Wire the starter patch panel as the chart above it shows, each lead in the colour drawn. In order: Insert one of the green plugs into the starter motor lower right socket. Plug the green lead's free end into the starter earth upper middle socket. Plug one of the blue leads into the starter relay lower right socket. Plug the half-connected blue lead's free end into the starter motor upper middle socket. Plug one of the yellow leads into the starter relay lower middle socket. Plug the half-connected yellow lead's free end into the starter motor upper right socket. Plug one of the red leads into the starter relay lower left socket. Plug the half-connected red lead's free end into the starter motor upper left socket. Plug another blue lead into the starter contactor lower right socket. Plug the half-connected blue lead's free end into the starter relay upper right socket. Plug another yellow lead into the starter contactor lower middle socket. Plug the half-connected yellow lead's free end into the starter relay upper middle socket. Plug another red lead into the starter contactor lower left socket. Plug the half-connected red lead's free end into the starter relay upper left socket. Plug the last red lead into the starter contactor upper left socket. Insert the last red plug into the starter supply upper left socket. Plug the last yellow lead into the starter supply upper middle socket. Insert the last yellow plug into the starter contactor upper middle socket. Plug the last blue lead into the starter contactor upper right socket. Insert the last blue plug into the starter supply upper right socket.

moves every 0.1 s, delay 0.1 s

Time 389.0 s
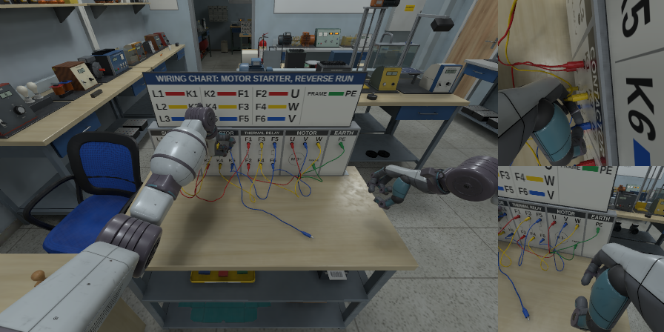C538 R598629367457590504509500600013t524535633i526582636m509554592e666551239 L476637449572548550552415507000t520456633i528432637m509444579e427614315 E500538

hold
L500501500
L500501501t506484491i503516488m500501503
L499501500t504497497i500500495m500502509
L498500497t504507500i499488498m499500509
L493496489t504509500i498486498m500502510
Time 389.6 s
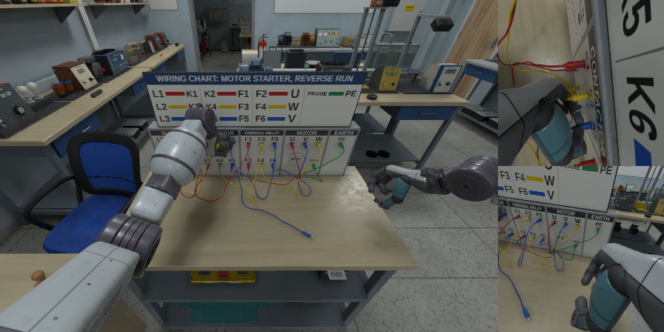C538 R597629367457590504509500600013t524535633i526582636m509554592e666551239 L476637449572548550552415507000t522457633i528431635m509446584e427614315 E500538

L489493477t502509501i498486501m500500507
L490491459499503501500t500505500i499494500
L495491444499507503500t500501500i499500500e472528472
L502494440500515506500t499499500i500502500e470522474
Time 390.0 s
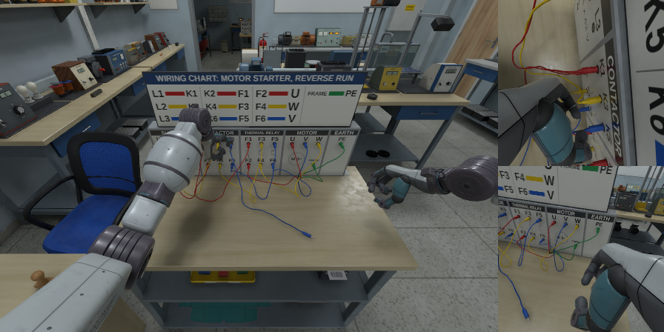C538 R598629367457590504509500600013t524535633i526582636m509554592e666551239 L472634439572549549553415507014t525466633i526417635m509446593e422620309 E500538

L508499443499523509500e473512480
L514502451499529511500e478503489
L519506459500532512500e482497495
L525510465502533513500
